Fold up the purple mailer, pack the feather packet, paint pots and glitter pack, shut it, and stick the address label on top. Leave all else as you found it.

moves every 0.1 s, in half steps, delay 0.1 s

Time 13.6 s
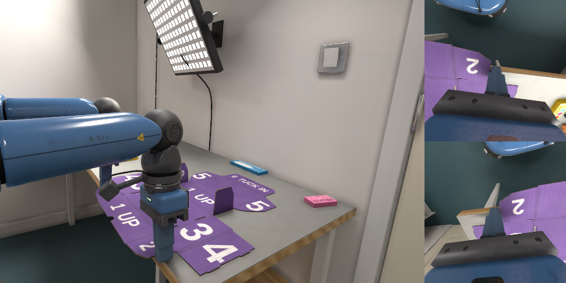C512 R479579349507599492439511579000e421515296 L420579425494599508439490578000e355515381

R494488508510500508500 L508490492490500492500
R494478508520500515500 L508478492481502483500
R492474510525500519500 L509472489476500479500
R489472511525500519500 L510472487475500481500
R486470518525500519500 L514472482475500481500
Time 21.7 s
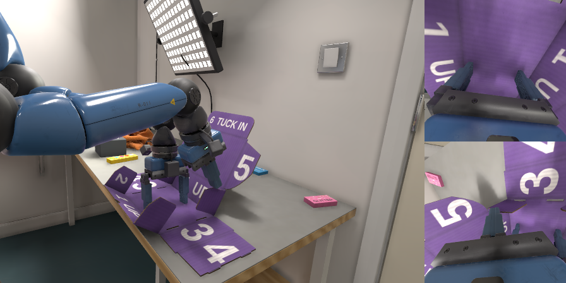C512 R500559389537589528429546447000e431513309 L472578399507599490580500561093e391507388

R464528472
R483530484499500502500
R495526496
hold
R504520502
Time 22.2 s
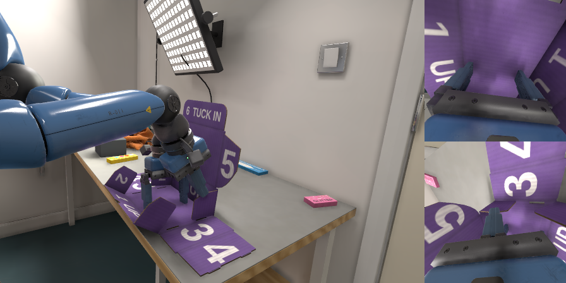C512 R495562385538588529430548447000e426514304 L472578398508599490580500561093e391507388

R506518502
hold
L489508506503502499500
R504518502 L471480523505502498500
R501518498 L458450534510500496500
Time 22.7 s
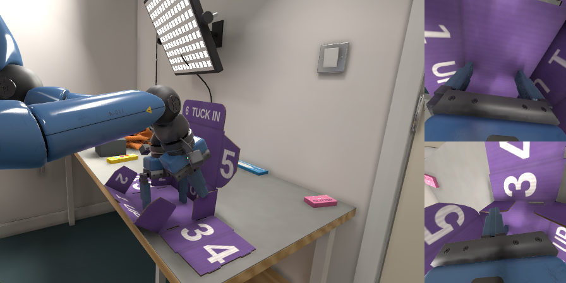C512 R495563385538588529430547447000e427515304 L469577400508599492580498560094e387509388

R495510496 L455432535516498492500
L445438523521498491500
L435448501523500492500
L427462493518500492500
L421474502510500496500
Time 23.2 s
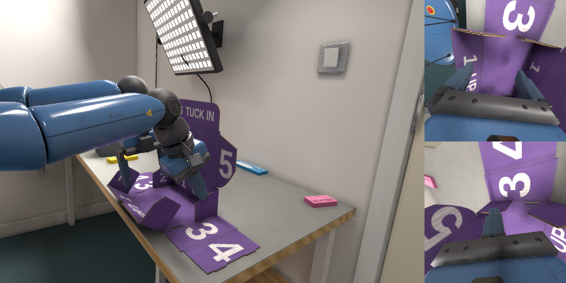C512 R495563385538588529430547447000e426515303 L453562405516598510579481559094e366514383

L425486523505500498500
L436498549
L464502556
L506500544498498504500
L533498531498500506500
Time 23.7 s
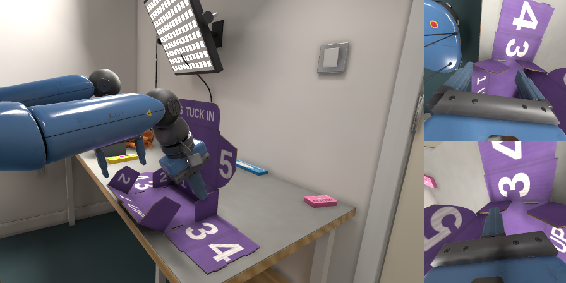C512 R495563385538588529430547447000e426515303 L440560415517598511578480559094e355515381

L540496529498500506500
L540498529495500507500
L540504529495500507500
L540512529494500510500
R499504502500500500500 L536526528489500515500
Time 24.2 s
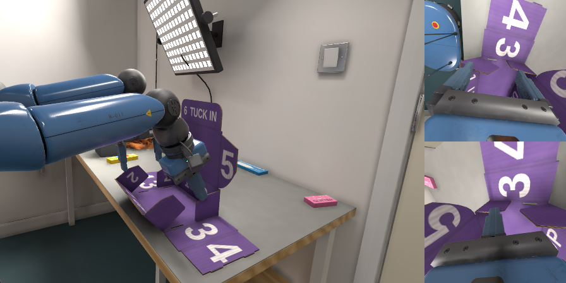C512 R495564385538588528430547447000e426515303 L450559422510599507579488560094e370513387

L526532522490500513500
L511536511494500510500
R506490492499504502500 L499534502498500506484
R513464473498510504500
R521460461500522506500 L494528498
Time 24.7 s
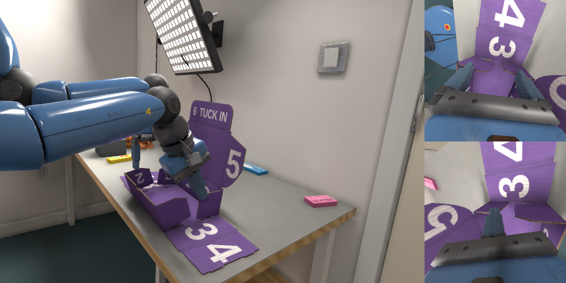C512 R495562383538588528428547449000e426515303 L456561426499600498580502560093e384509394

R525480456502540512500 L496528500
R527500455503550514500 L497530501
R529506456501554513500 L499530502
R528508458500554515500 L499530502
R528508459500552515500
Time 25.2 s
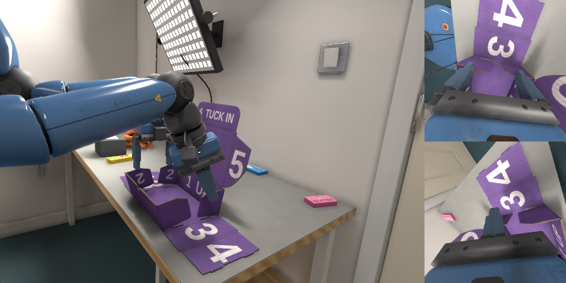C512 R502558370536592514409538484000e427514303 L456561427500600500580500560089e384509394

R527508457501552513500
R525508456501554513500
R524508458502554516500 L494522500500500500500
R523512460502552516500
R523516460501552513500
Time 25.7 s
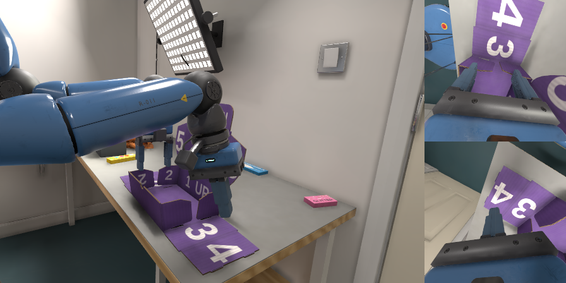C512 R509560356524597499410523537000e434513307 L457562427501600499580500560077e384509394

R521522461500552515500
R518528466502552516500
R515534469501552513500
R511534472500544511500
R509530478501528509500
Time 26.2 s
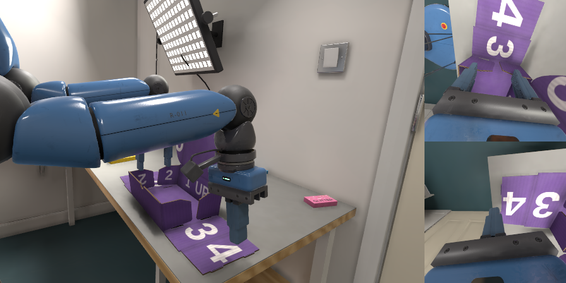C512 R513567347510599492433512573000e440512308 L457562427501600499580500560077e384509394

R510522487500514504500
R506510496
hold
hold
hold
hold
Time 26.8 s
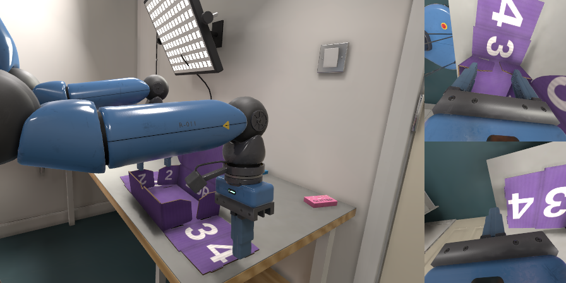C512 R514571344506599492440510579000e442511308 L457562427501600499580500560077e384509394

hold
R502502505
hold
R501500503
hold
R501504503 L494522498499500502483
R502518505500502500500
R501532509500504500500
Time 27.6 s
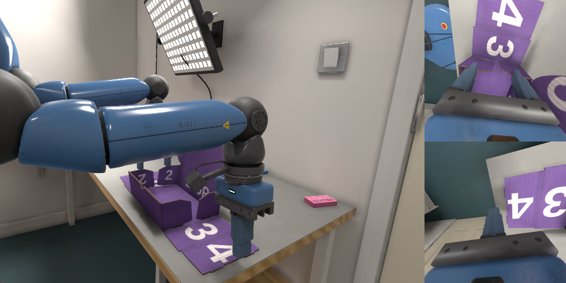C512 R514572345506599492440510580000e443511309 L457562427500600499580500560077e384509394

R500540511500506500500
R502536512 L496520498502500501500
R496520514500502500500
R491506516
R493502512
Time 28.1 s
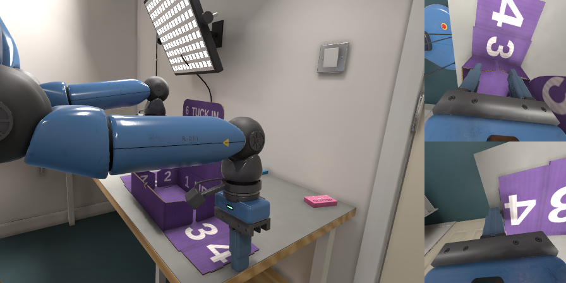C512 R514579348506599491443510582000e444511310 L457563427500600500580500560059e384509394

R495500507500500500500
R498494504
R499484502
R498478504
R498478506
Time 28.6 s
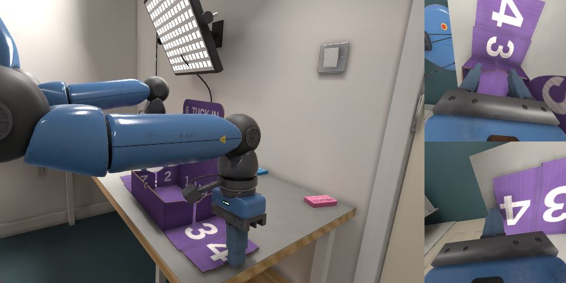C512 R513578349506599491443511582000e443511310 L457563427500600500580500560059e384509394

R497478507
R498484506
R502502501
R507522494
R508530490
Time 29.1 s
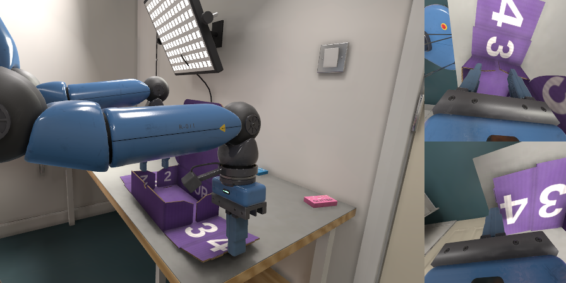C512 R513574349506599491443511582000e443511310 L457563427500600500580500560059e384509394

R507528494
R499516502
R494502508502500501500
R494490510511500509500
R497480507524500516500
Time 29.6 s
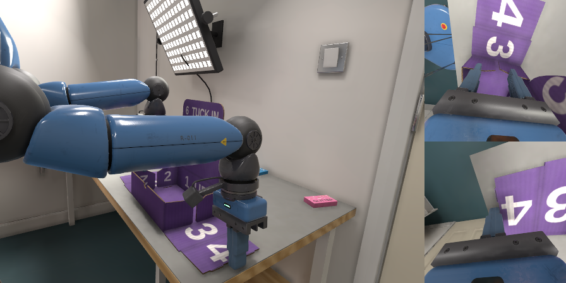C512 R513579348506600492443510582000e443511310 L457563427500600500580500560059e384509394

R496476509528500520500
R493476512530500521500 L494516498
R492476514530500521500
R489478517528500520500
R487482521528500520500
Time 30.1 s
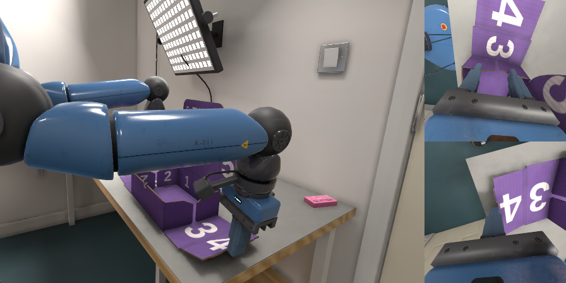C512 R512572350487597520444476580000e447510307 L457563427500600500580500560059e384509394

R484484524530500521500
R482486527530500521500 L494516498
R479490530528500520540
R485494520518500514540
R494498508507500505540
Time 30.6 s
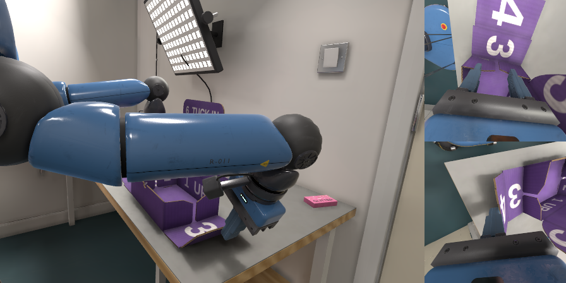C512 R508568356470585544451447569000e450509305 L457563427500600500580500560059e384509394

R498500504500500500540
R499502502500500500540
R499502502500500500540
R501502503500500500538
hold
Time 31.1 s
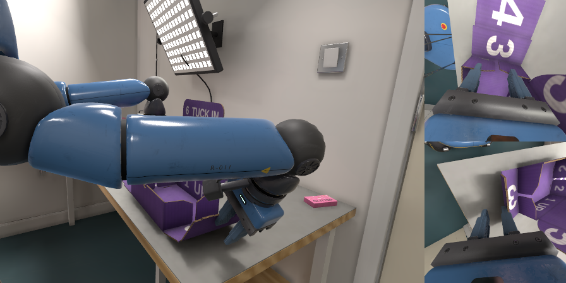C512 R508568356469584545452445569043e450509305 L457563427500600500580500560059e384509394

hold
hold
hold
hold
R483494525503500503500
R467486547507500505500
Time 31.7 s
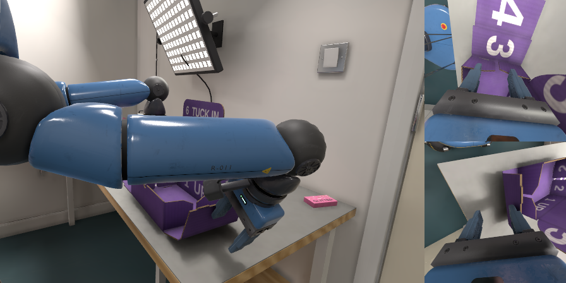C512 R508568356469584545452445568059e450509305 L457563427500600500580500560059e384509394

R463484554508500506500
R465484553508500508500
R465486553508500508500
R465492553507500505500
R466496551
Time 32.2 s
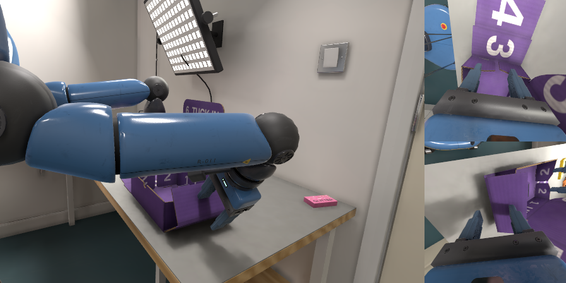C512 R497563371464578552456437564059e446511308 L457563427500600500580500560059e384509394

R466500551502500501500
R466510551
R470520546499500497516
R481520535492500488500
R491514527484500476514
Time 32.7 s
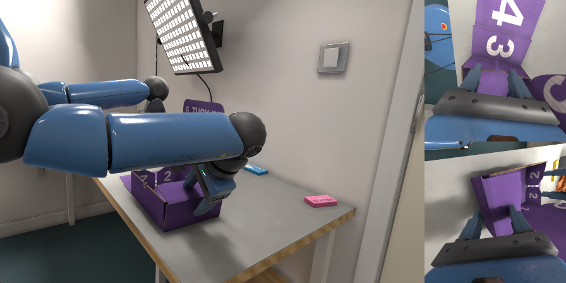C512 R489565383464577553456436563060e443511310 L457563427500600500580500560059e384509394

R499512519483502469500
R500514515483504469500
R502516510483504469493
R506516507483504467487
R507516503485506468500
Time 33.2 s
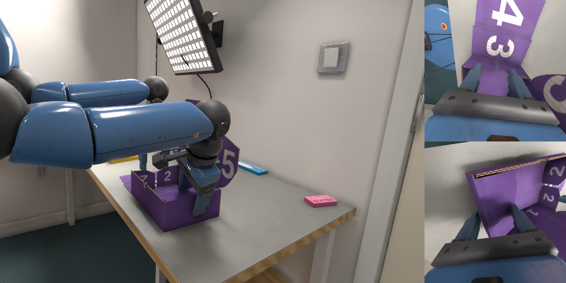C512 R488569388491592538442464573062e435513310 L457563427500600500580500560059e384509394

R508516501484506470490
R509516499487506469492
R511516500494508467493
R515516495497508466500
R516512492497508466483
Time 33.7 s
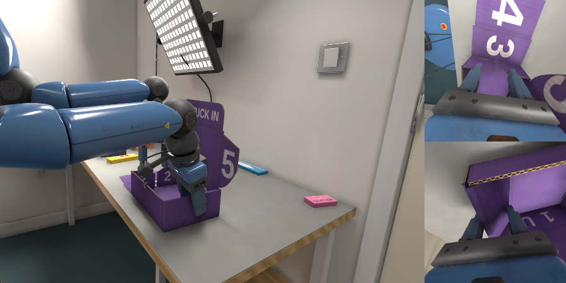C512 R490572388519594528440488579051e430514308 L457563427500600500580500560059e384509394

R520508489499510465500
R521502487503508467500
R517498490503504477500
R515498489503504488500
R512500492502502494500
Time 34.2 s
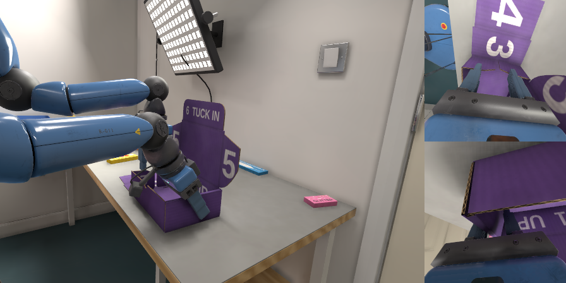C512 R494573385548584527445504583036e424515302 L456562427501600500580500560059e384509394

R509502495499500497464
hold
R503502497
hold
hold
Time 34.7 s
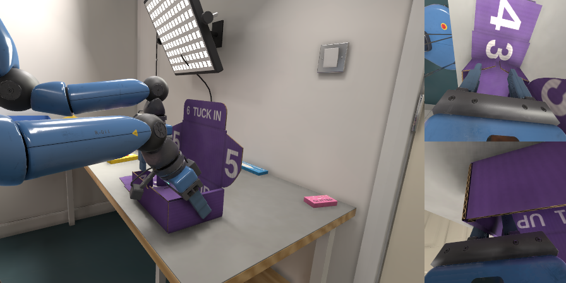C512 R495572384549582530444503583022e424515300 L456563427500600500580500560059e384509394

hold
R502508501492506499500
hold
hold
R501518503494506500504
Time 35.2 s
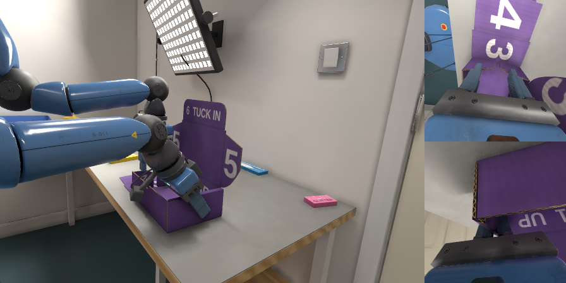C512 R496572383549582530444503583015e423515300 L457563427500600500580500560059e384509394

R500532504
R500540504
R500548504496506500517
R501540503496506500500
hold
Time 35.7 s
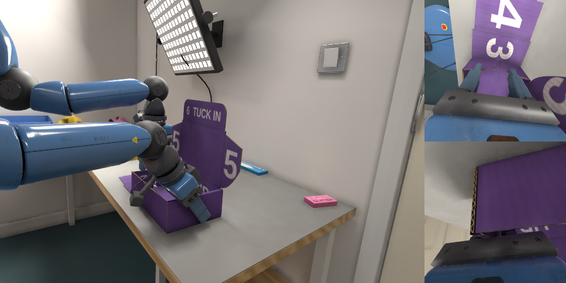C512 R495576383548583529444504583033e424515301 L456563427500600500580500560059e384509394

hold
hold
hold
R505526504500506494500
R510526498495512487500
R516526494490518478500
